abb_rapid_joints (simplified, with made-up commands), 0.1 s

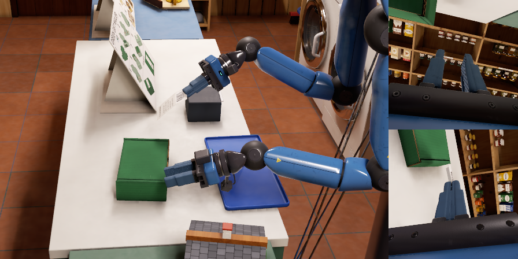R joints 4 -10 125 33 -63 67, 530 -142 191, 77 43 -47, 50 5 86, 0. L joints -9 -15 110 -35 -27 39, 548 198 120, 95 11 -30, -12 99 -3, 30. Torso joints 714. Base. Camera 432 1449 1017, 4 -86 -51, -100 -7 3
T_ROB_R: MoveAbsJ [4.5,-9.6,125.1,33.2,-62.6,67.3], v10, fine, tool0;
T_ROB_R: g_MoveTo 0.3;
T_ROB_L: MoveAbsJ [-9.3,-15.2,109.8,-35.4,-26.8,39.1], v10, fine, tool0;
T_ROB_L: g_MoveTo 30.4;
Set_torso [713.8];
Set_base [0.0,0.0,0.0];

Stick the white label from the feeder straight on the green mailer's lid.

T_ROB_R: MoveAbsJ [-5.2,-6.8,121.2,24.1,-57.1,76.4], v400, fine, tool0;
T_ROB_R: g_MoveTo 1.6;
T_ROB_L: MoveAbsJ [-9.2,-15.2,109.8,-35.3,-26.7,39.0], v10, fine, tool0;
Set_base [0.0,0.1,0.0];
